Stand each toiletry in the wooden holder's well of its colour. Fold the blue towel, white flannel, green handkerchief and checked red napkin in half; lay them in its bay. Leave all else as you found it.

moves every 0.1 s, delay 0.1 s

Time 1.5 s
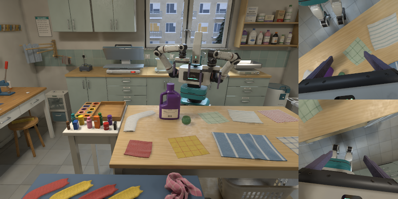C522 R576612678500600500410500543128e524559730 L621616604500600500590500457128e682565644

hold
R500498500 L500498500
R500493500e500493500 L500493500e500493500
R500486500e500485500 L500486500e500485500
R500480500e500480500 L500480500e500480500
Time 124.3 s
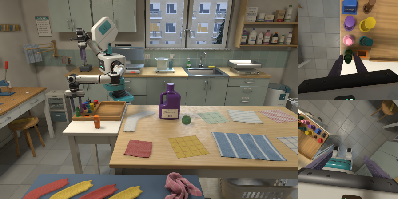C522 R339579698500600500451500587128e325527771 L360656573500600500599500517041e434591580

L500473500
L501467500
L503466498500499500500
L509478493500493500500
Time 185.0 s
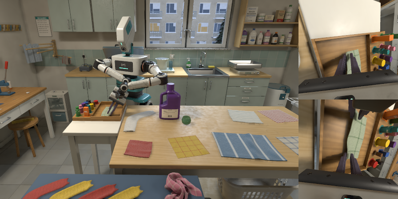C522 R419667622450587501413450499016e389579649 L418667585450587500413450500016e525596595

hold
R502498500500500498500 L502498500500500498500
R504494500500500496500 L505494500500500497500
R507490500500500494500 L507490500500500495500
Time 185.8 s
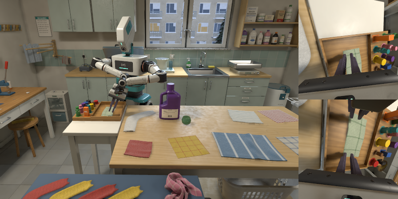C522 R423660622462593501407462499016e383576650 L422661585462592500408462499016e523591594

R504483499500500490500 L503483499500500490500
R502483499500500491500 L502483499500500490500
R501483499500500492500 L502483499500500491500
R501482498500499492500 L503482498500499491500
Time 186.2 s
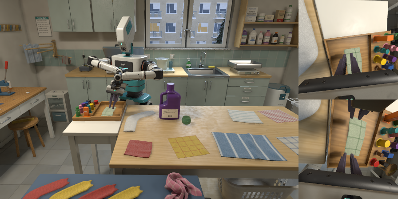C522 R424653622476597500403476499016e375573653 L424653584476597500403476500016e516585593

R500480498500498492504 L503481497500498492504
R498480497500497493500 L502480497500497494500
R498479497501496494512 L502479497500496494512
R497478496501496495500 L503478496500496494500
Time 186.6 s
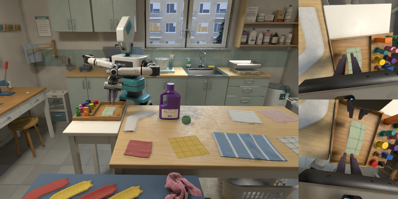C522 R424644621488599500401488495016e367570656 L425644583487599499401487496027e509580592

R497478496500496495511 L503478496500496495507
R497479496500496495500 L503478496501495495500
R497480496501496496508 L502479497501496495508
R497482496501496496500 L502483497500497496500
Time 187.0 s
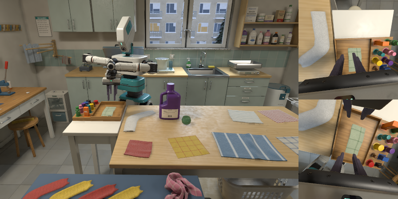C522 R423634619495600500401495489043e362568659 L426634581495600500401495489042e504574593

R498486497500497497507 L502486497500497496507
R498490498500498498500 L502490498500497497500
R499493499500499498500 L501493499
R500496499
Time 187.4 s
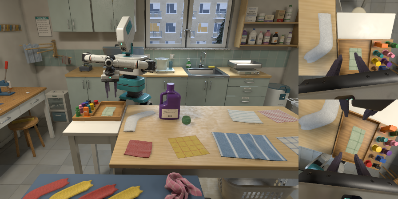C522 R421628618500600500401500484050e360567660 L427629580500600500401500485050e500570594

L500499500
hold
hold
B499500498
B498500492
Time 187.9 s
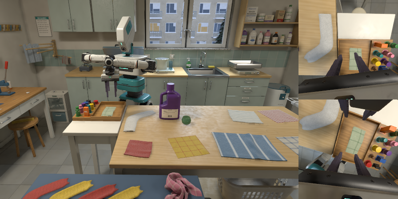C522 R422628618501600500401501484050e360567661 L427628580500600500401500485050e500570594

B496500483
B493500474
R499500501 L499500501500500499500 B491500466
B489500458
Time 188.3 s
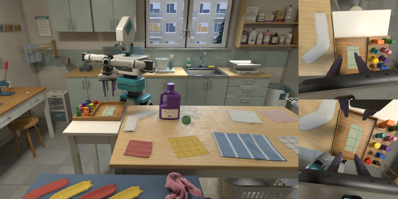C522 R417628622500600500400501491050e359567667 L420628584500600500400500491050e496570594

L499500500 B487501450
B485501444
B484501438
B482501433
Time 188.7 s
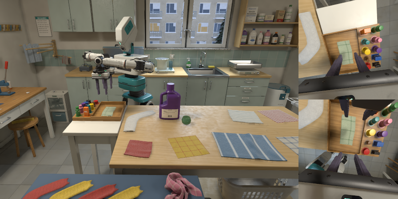C522 R407628634501600500400501507050e356567687 L404628597500600500400500507050e480570594

R499500501 L499500501 B481501428
B480501425
B480502422
B479502421
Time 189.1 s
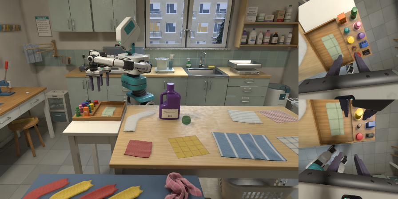C522 R396628655501600500404501529050e358567717 L384628619501600500404501530050e459570599

B479502420
B479501421
B480501422
B481502425
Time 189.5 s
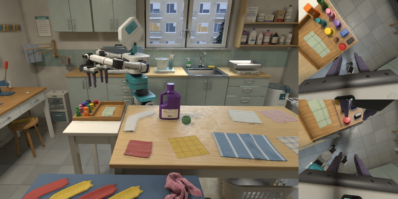C522 R390628679501600500414501552050e369567748 L370628647500600499415501552050e437570609

B481502428
B482501432
B484501437
B485501443
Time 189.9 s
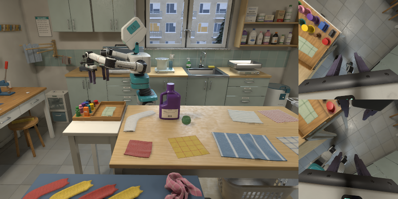C522 R390628701500600499428501569050e385567774 L363628674500600499428501570050e420570623

B487500450
R500500499 L500500499 B489500457
L500500499 B491500465
B493500473
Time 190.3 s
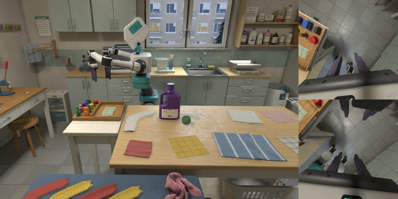C522 R392628716500600499439501579050e399567789 L362628693500600499439501580050e410570635

R500500499 B495500482
R500500499 B498500491
L500500499 B498500498
B495500500
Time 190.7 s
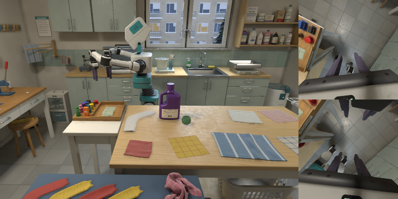C522 R394628720500600499443501582050e405567794 L363628699500600499443501582050e407570640

B490500500
B485500500
B480500500
B475500500
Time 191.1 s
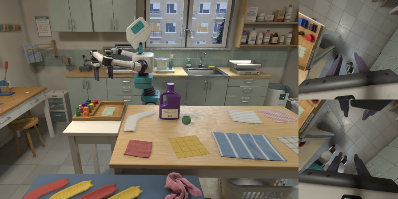C522 R399628720500600500443501582050e409567794 L367628699500600499443500582050e411570639

B470500500
B465500500
B460500500
B456500500
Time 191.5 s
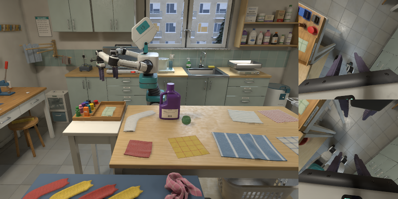C522 R413628719500600500443501582050e422567794 L382628698500600499443500582050e424570639

B453500500
B449500500
B445500500
B442500500
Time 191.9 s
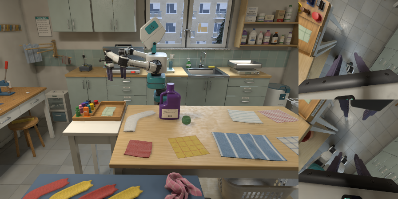C522 R435628719500600500443501582050e443567793 L403628698500600499443500582050e445570638

B439500500
B437500500
B434500500
B432500500
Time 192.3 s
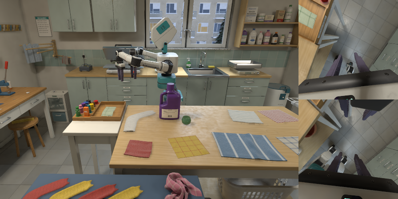C522 R462628718500600500443501582050e470567792 L431628697500600499443500582050e472570637

B430500500
B429500500
B429500500
B428500500
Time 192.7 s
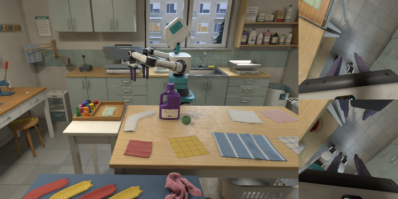C522 R494628717500600500443501582050e501567792 L463628696500600499443500582050e503570637

B427500500
B428500500
B428500500
B429500500
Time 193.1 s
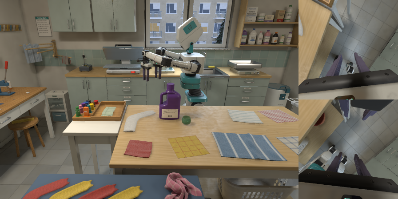C522 R526628716500600500443500582050e534567791 L495628695500600499443500582050e536570636

B431500500
B432500500
B434500500
B436500500
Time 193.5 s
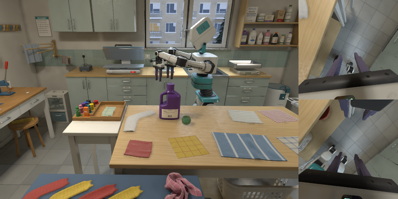C522 R557628715500600500443501582050e565567790 L526628694500600499443500582050e567570635

B439500500
B442500500
B446500500
B449500500
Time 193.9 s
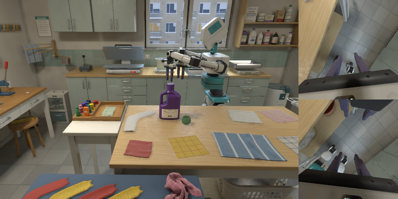C522 R584628715500600500443500582050e593567789 L553628693500600499443500582050e594570634

B452500500
B456500500
B461500500
B466500500
